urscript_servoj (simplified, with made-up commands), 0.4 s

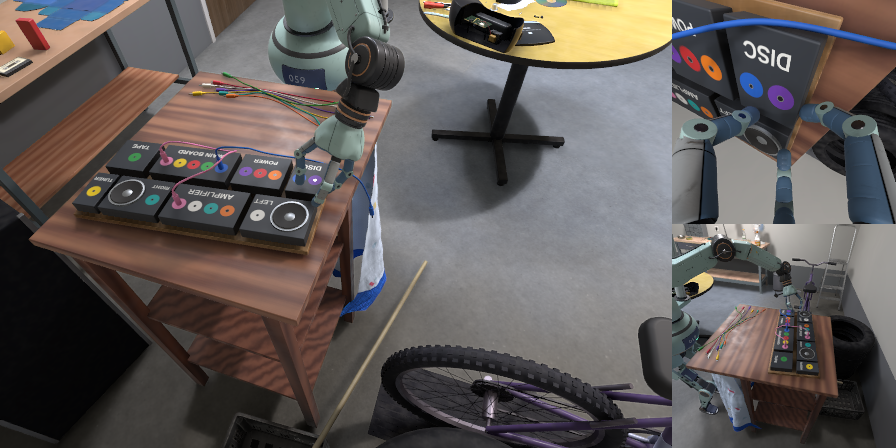R joints -31 50 58 -41 60 -26, 639 247 922, 39 -35 -85, 30 92 -24, 57, tips 0 -38 147, 31 9 145, -33 19 147. Torso joints 245. Base. Camera 1146 456 1478, -60 -21 -77, -27 96 -5
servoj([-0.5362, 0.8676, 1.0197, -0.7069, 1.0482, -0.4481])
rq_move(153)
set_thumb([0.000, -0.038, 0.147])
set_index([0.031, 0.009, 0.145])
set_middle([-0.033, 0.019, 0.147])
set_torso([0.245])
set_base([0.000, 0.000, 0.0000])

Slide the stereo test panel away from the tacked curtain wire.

servoj([-0.5291, 0.8623, 1.0292, -0.7208, 1.0521, -0.4632])
rq_move(179)
set_thumb([0.000, -0.039, 0.147])
set_index([0.018, -0.014, 0.134])
